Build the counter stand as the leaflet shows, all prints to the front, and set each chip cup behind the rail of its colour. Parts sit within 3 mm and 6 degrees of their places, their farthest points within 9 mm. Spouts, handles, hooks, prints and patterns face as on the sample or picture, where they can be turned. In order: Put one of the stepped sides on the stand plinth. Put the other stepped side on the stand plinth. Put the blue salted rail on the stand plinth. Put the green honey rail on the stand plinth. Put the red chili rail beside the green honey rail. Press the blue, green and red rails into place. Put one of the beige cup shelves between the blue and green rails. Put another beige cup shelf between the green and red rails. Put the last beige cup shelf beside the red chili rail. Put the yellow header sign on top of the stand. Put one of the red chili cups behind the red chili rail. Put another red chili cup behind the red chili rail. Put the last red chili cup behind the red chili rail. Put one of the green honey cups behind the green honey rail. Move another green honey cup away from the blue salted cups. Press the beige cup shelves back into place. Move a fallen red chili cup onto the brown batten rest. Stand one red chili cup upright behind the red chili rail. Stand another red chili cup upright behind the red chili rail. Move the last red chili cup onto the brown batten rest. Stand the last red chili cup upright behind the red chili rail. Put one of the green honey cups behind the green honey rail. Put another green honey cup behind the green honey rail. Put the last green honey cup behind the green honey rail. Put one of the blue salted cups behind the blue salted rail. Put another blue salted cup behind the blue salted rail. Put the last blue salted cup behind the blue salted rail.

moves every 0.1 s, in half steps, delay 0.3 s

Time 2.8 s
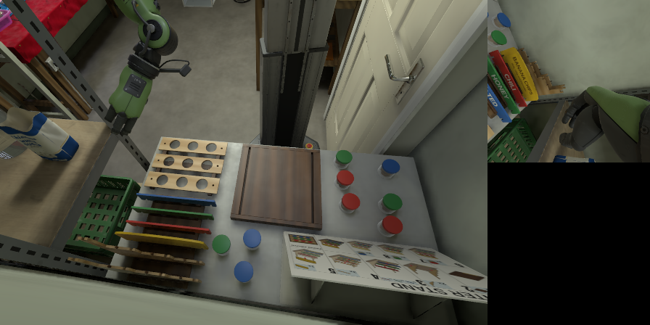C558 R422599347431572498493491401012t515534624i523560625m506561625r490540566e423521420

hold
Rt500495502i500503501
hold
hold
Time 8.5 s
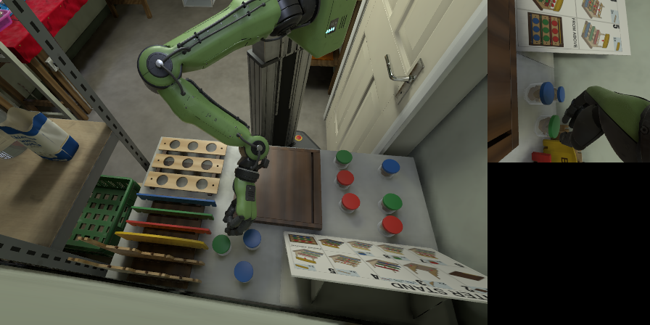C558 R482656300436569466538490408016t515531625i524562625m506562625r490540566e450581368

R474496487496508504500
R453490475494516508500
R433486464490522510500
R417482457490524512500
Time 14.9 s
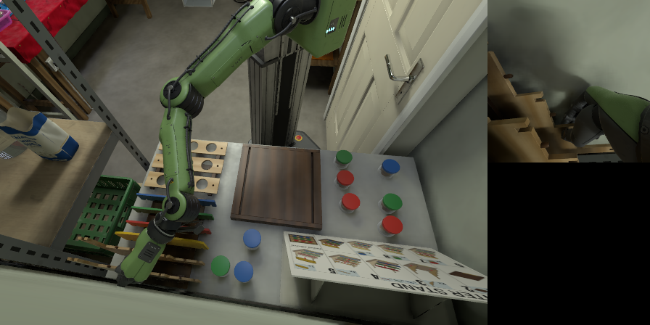C558 R420650272424564495486475404002t515537624i523552624m507555625r490538558e455605370

R550440506500498516500
R562434512500496516500
R573434518500494516500
R579440520500494516500
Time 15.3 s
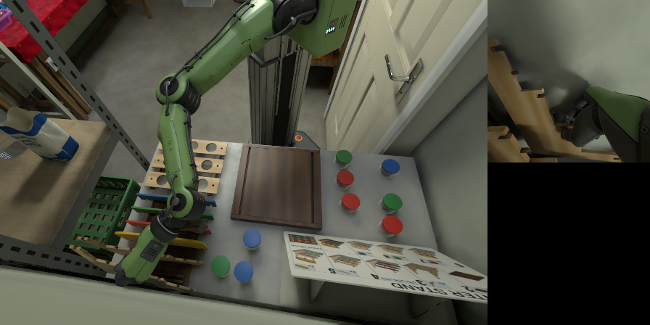C558 R425640271419558494488474404002t516538624i524553625m507555625r490538558e453599369

R581450524502492514500
R583456529504490514500
R585468537506488512500
R585478543508488510500
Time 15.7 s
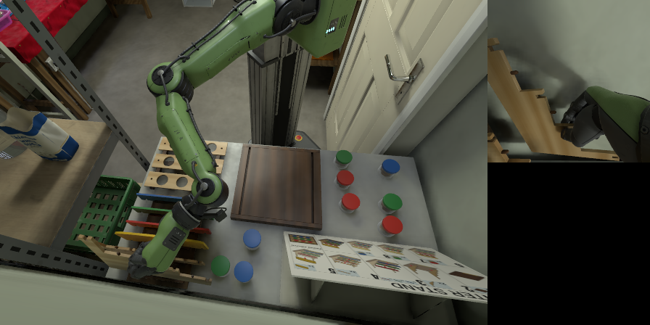C558 R440626275413549490495473404002t516538624i524553625m507555625r490538558e451592368

R586490547510486506500
R584500547510484500500
R581508545508484494500
R575510540506484490500
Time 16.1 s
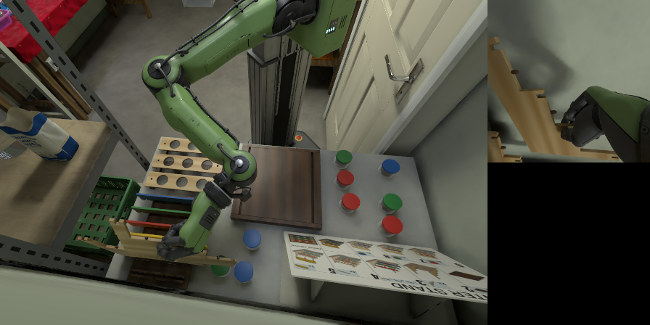C558 R458620283411542485506478403002t516538624i524553625m507555625r490538558e451589368

R559508530502486490500
R539506519502490492500
R520504509
hold
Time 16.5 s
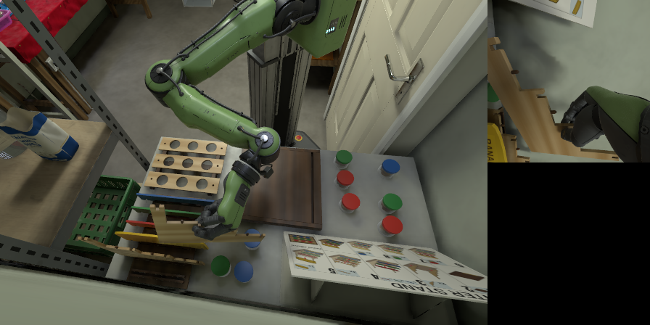C558 R474622291415547476517482403002t516538624i524553625m507555625r490538558e451594369

hold
hold
hold
R500496500
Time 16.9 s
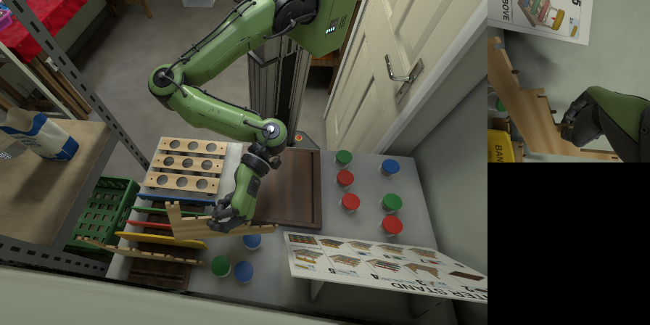C558 R478623293417549474519482404002t516538624i524553625m507555625r490538558e452596369

R500486500e500484500
R500470500e500468500
R500456502e500454500
R500446502e500452498
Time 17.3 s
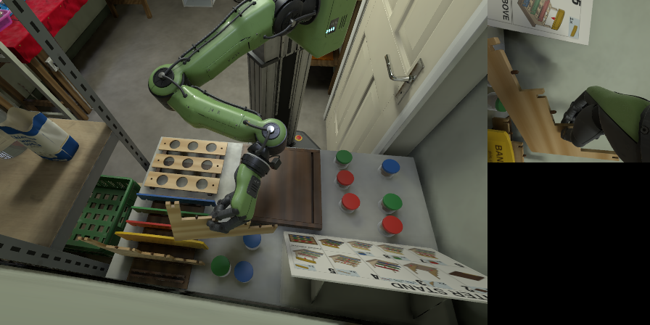C558 R478622293417549474519482404002t516538624i524553625m507555625r490538558e452595369

R500440502e502452498
R500444500e500452498
R500450500e500452500
R500452502e500452500
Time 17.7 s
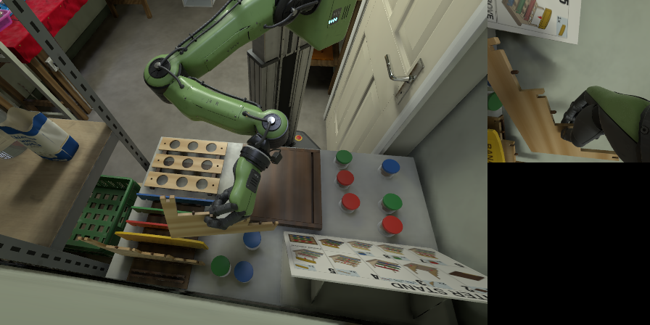C558 R478613293417549474519482403002t516538624i524553625m507555625r490538558e452586369

R500450502e500452500
R500452502e500450500
R500454500e500450500
R498458500e498450500
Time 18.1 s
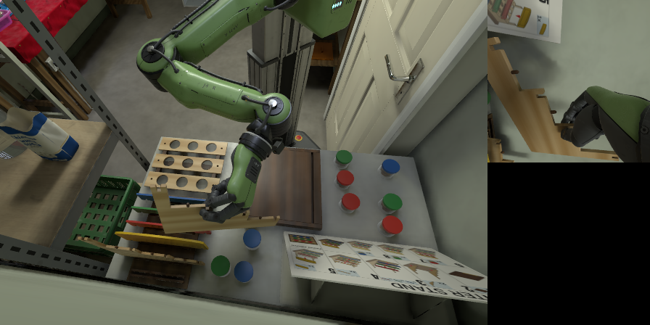C558 R478602293417549475519482403002t516538624i524553625m507555625r490538558e452576369

R498470500e498456502
R500484502
hold
R502500500
